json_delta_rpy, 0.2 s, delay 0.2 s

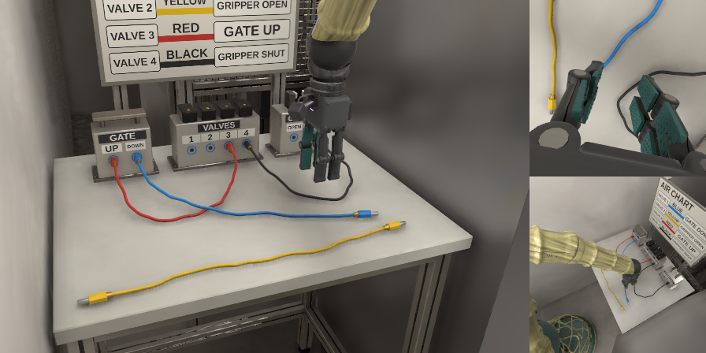R 591 -426 103, 1 1 -100, 77 -64 0, 46. Base. Camera 312 386 511, 39 -80 -45, -89 -45 3

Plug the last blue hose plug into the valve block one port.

{"arm": {"position": {"x": -21.6, "y": -5.0, "z": -16.0}, "rotation": {"roll": -0.2, "pitch": -0.1, "yaw": -5.0}}}
